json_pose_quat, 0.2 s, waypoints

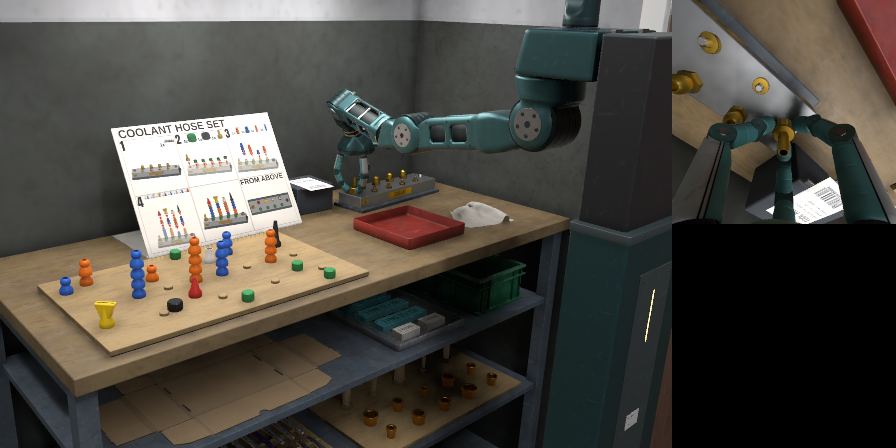R 696 -78 61, 0 0 -100, -29 96 0, 26, tips 0 -21 153, 18 10 152, -19 11 153. Base. Camera -666 1162 548, 72 -62 -31, -65 -76 2
{"arm": {"position": [0.696, -0.078, 0.061], "rotation": [0.002, 0.144, -0.990, 0.002], "gripper": 0.026, "thumb": [0.000, -0.021, 0.153], "index": [0.018, 0.010, 0.152], "middle": [-0.019, 0.011, 0.153]}, "base": [0.000, 0.000, 0.000]}

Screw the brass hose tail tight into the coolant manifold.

{"arm": {"rotation": [0.002, 0.222, -0.975, 0.002], "gripper": 0.028, "thumb": [0.000, -0.023, 0.152], "index": [0.020, 0.011, 0.151], "middle": [-0.019, 0.011, 0.152]}}
